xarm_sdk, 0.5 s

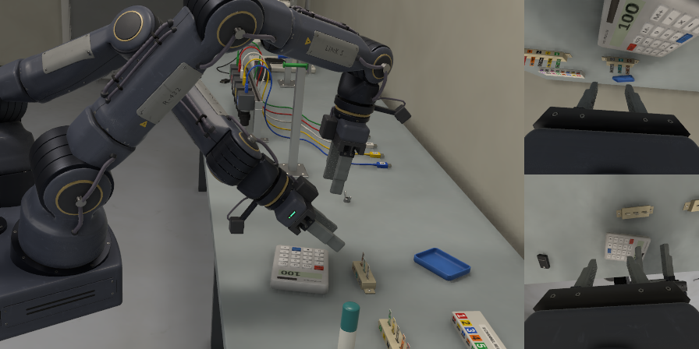R 508 -306 162, -13 7 -99, -50 -87 0, 55. L 449 -380 100, 69 -38 -62, 48 88 0, 50. Base. Camera -318 -1181 663, 56 73 -39, 81 -58 7
right.set_servo_cartesian([508.4, -305.6, 162.1, -180.0, 8.6, -29.8])
right.set_gripper_position(426)
left.set_servo_cartesian([449.5, -380.3, 99.6, -179.9, 51.9, 151.2])
left.set_gripper_position(387)
base.move(0.0, 0.0, 0.0)

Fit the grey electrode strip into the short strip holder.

right.set_servo_cartesian([508.4, -305.7, 162.2, -180.0, 8.6, -29.8])
left.set_servo_cartesian([447.9, -380.1, 102.5, -179.9, 51.8, 151.2])
